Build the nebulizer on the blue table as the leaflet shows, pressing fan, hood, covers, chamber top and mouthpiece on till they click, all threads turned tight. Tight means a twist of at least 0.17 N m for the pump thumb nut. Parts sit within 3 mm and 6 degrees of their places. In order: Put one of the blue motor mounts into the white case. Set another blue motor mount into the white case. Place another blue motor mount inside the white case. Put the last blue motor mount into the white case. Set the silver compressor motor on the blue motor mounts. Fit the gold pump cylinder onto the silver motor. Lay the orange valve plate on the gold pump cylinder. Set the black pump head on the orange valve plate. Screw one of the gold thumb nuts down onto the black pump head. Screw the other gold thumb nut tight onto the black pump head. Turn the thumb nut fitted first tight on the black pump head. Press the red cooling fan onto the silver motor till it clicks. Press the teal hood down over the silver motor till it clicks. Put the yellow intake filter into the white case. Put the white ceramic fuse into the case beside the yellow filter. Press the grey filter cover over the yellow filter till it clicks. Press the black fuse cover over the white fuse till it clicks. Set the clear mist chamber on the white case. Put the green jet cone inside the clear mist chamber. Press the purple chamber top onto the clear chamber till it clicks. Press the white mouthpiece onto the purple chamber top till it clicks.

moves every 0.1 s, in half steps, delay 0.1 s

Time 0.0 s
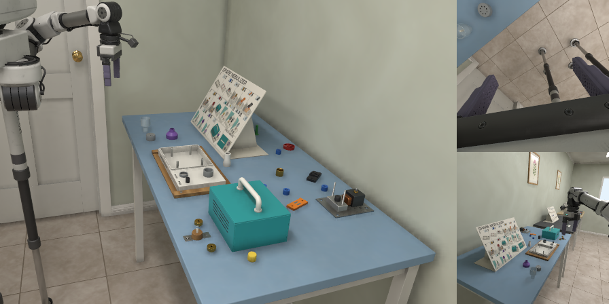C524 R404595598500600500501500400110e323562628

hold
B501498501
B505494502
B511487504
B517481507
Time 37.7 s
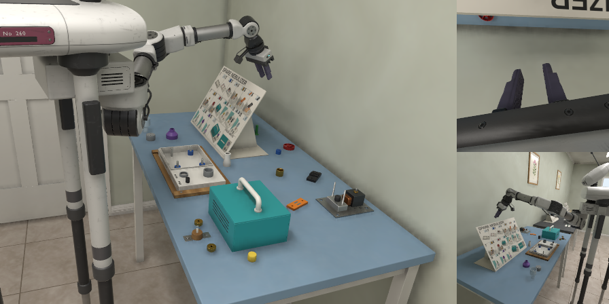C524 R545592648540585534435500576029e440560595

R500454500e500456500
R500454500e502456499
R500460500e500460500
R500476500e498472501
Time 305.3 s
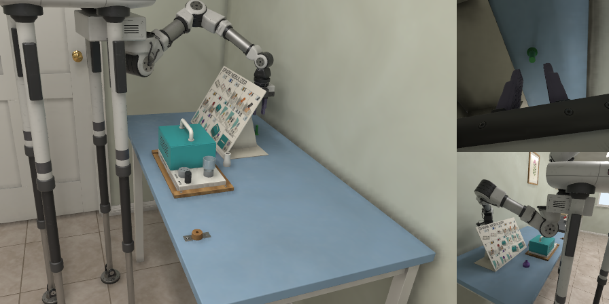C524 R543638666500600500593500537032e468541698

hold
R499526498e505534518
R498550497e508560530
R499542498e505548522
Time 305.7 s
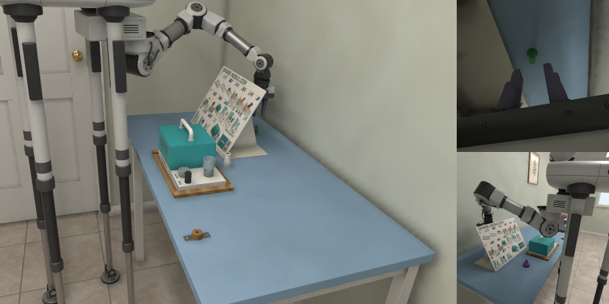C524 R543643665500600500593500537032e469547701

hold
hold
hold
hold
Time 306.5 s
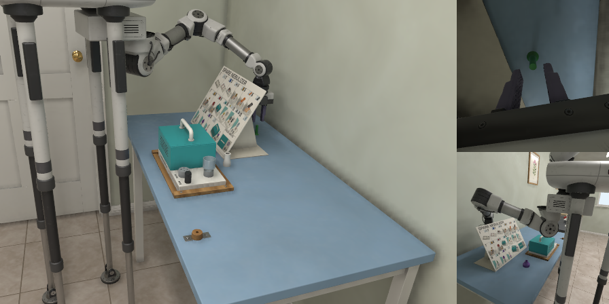C524 R543649665500600500593500537032e470554704

R502534499
R501518497
hold
R498500501
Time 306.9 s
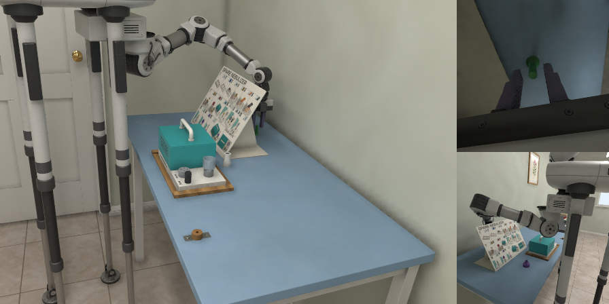C524 R543654665500600500593500537032e471557704

R499500503500500500468
hold
hold
hold
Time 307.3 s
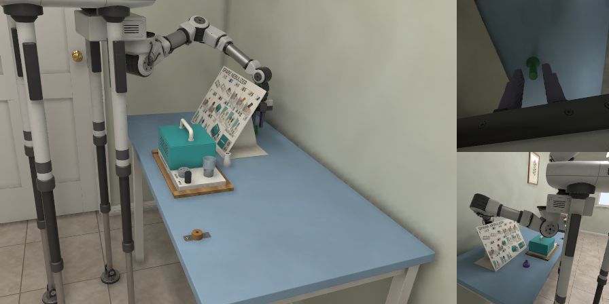C524 R543654665500600500593500537013e471557704

hold
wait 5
R499500498
hold
hold
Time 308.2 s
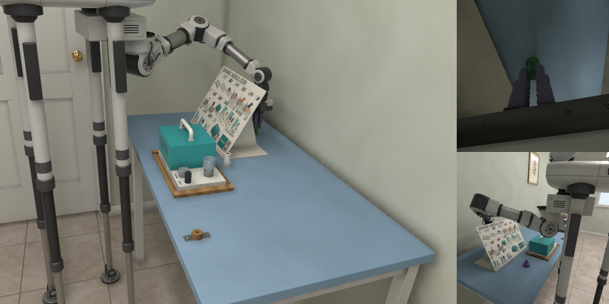C524 R543654665500600500593500537010e471557704

hold
R500492500
R501480497
R507454484
R516430468e503490494
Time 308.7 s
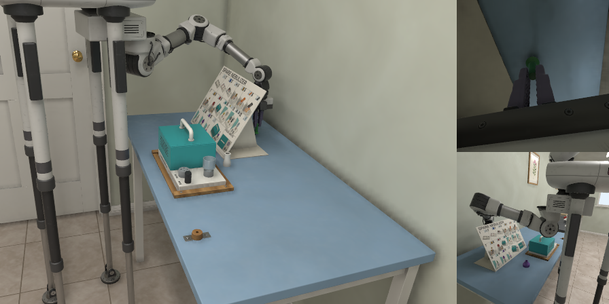C524 R543649664500600500593500537010e470555703

R523414455e510494490
R526412449e518504488
R529410445e524494477
R530412442e529498475
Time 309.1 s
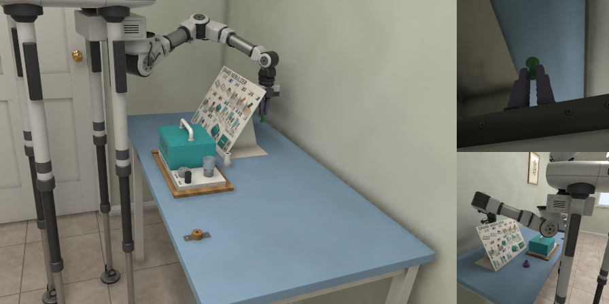C524 R549631654500600500593500537010e474554701

R530410442e531492469
R529412441e534490463
R529416436e539498460
R527422430e542494452
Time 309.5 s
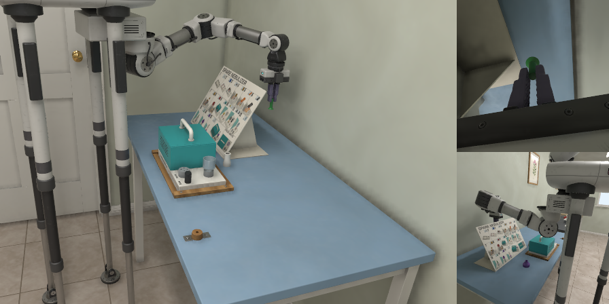C524 R555612641500600500593500537010e481553693

R529436420e541488443
R527448409e545482429
R525466401
R522484396
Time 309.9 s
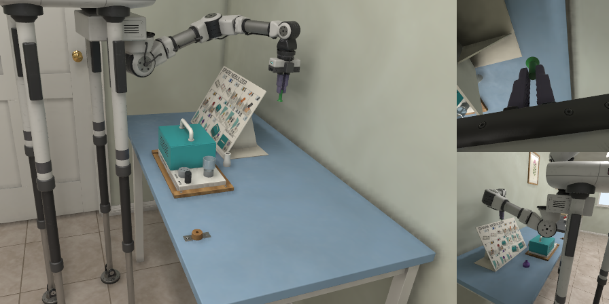C524 R561601623500600500593500537010e491550679

R515508395
R508526395499500498500
R500544402
R493558410
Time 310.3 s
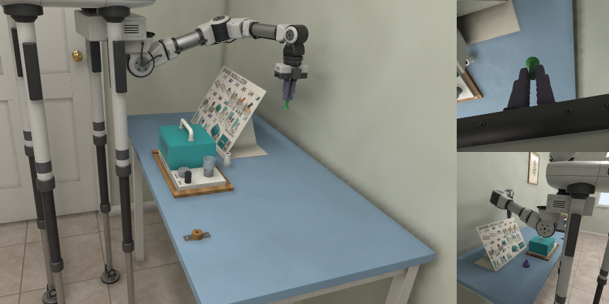C524 R563605601500600500593500537010e499552664

R486570421
R479576429
R481568444
R487552459
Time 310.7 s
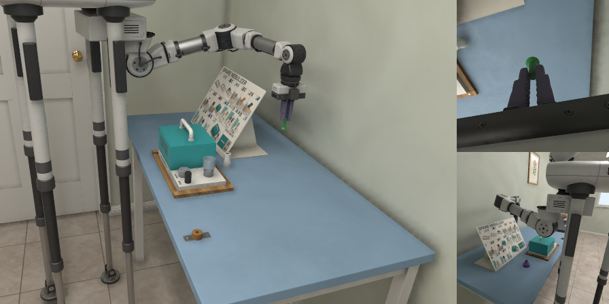C524 R559620586500600500593500537010e504559657

R493528479
hold
hold
R498500501
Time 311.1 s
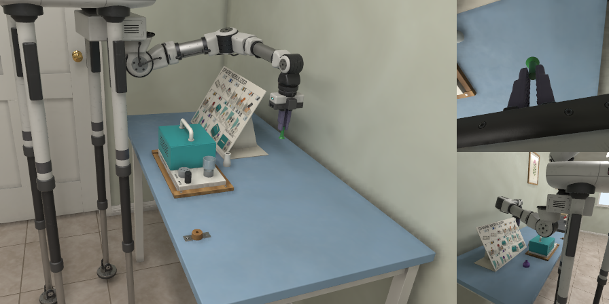C524 R558623583500600500593500537010e505560655

hold
R500500500 B499500500
B493500500
B483500500
B471501499
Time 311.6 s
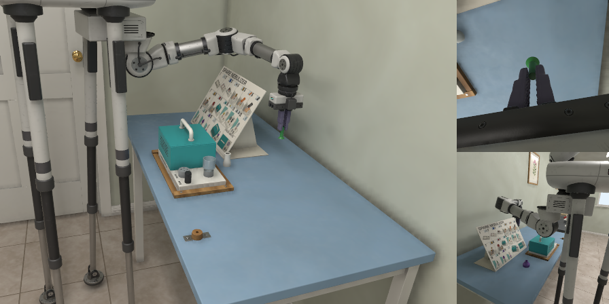C524 R557624583500600500593500537010e502560654

B459502499
B449503499
B441503499
B436503499
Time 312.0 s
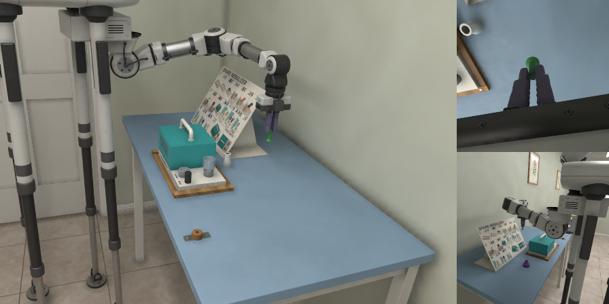C524 R541624573500600500593500537010e485560644

B434503499
B434503499
B436503499
B440502499
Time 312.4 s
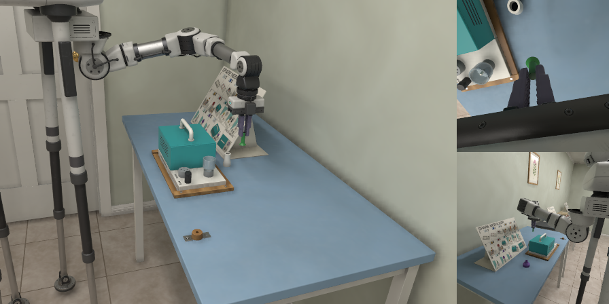C524 R516624559500600500593500537010e460560630

B447502499
B456502500
B466502500
B478501500
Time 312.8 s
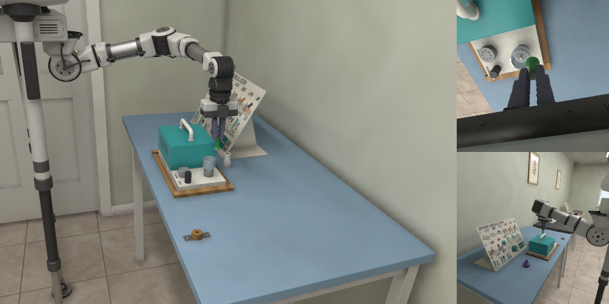C524 R498623548500600500593500536010e443560620

B490500499
hold
hold
hold
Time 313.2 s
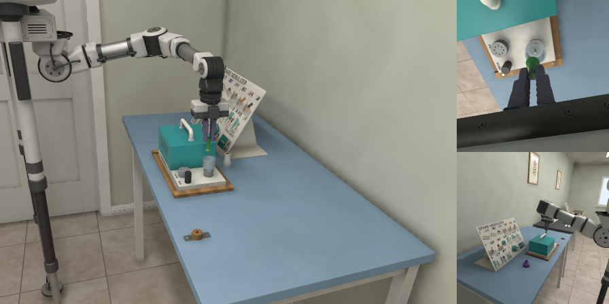C524 R494624546500600500593500536010e441560618

hold
hold
hold
R504512503
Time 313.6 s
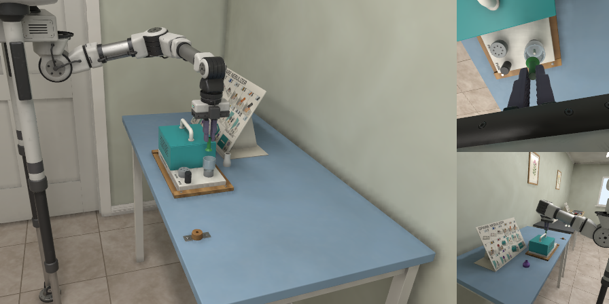C524 R494624546500600500593500536010e441560618

R506522506
R505528504
R501528502
R500532500
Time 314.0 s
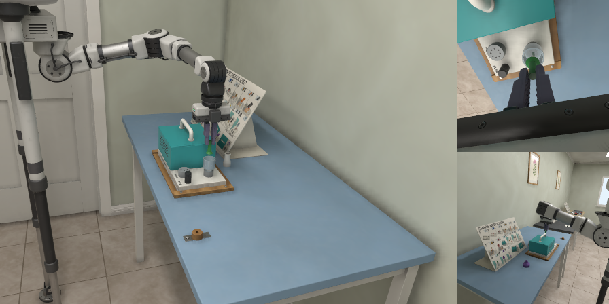C524 R495628547500600500593500536010e442563619

R500534500
R500530500
R500522500
R500512500
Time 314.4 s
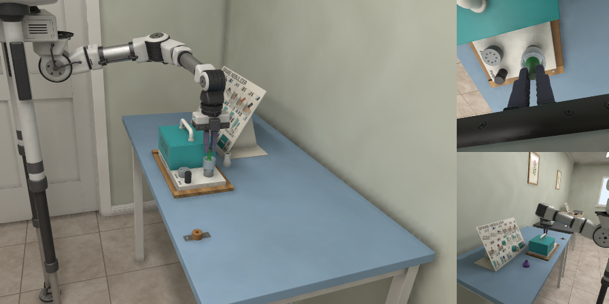C524 R495634547500600500593500536010e442566619

hold
hold
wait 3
R501498502
hold
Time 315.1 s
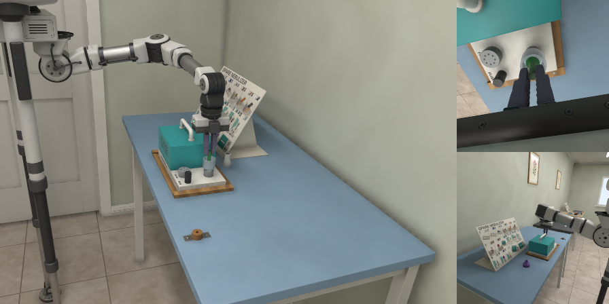C524 R495635547500600500593500536010e443566619

R501500502
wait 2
R500512500
R500522500
R500524500
